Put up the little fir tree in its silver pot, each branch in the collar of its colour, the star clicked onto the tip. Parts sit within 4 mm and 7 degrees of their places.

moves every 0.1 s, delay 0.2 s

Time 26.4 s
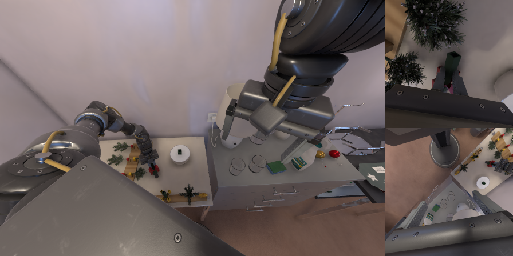C547 R531559289500600500413500549110e587481257 L433710351507597477588505547018e406588347

L517480512518516508500e501491504
L518482513519516507500e505494505
L519483514520516506500
L519484514521516505500
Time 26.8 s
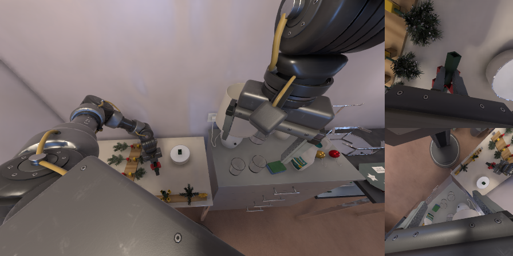C547 R531559289500600500413500549110e587481257 L437703354497600494594505534018e405583348

L519484515521516504500
L520483514521517502500e501501500
L521482514521517501500e494505495
L521483513521517500500e491507493
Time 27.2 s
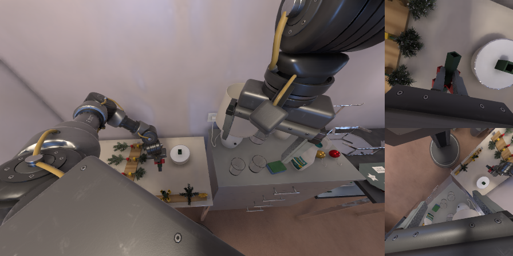C547 R531559289500600500413500549110e587481257 L445696360493596526599504511018e408581350

L520484513520516499500e487506492
L520484512519515498500e485507490
L519484511517513497500e488507491
L517485509516513496500e495510493
